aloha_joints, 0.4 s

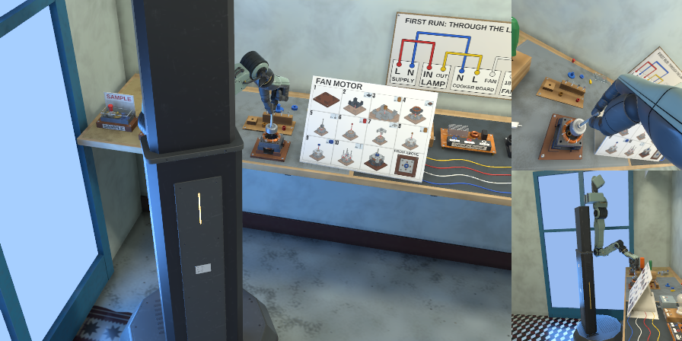R joints 75 -15 130 16 -76 -24, 253 -348 178, 5 -7 -100, 65 -76 9, 0, tips 20 47 148, 22 68 150, 8 54 76, -13 51 67. Torso joints 777. Base. Camera -1432 219 1183, 78 -24 -58, -28 -96 1
[1.306, -0.257, 2.261, 0.288, -1.328, -0.414, 0.00, 0.020, 0.047, 0.148, 0.022, 0.068, 0.150, 0.008, 0.054, 0.076, -0.013, 0.051, 0.067, 0.777, 0.000, 0.000, 0.000]

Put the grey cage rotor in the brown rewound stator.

[1.310, -0.281, 2.200, 0.300, -1.241, -0.446, 0.00, 0.021, 0.057, 0.145, 0.024, 0.058, 0.146, 0.008, 0.053, 0.076, -0.013, 0.051, 0.067, 0.777, 0.000, 0.000, 0.000]
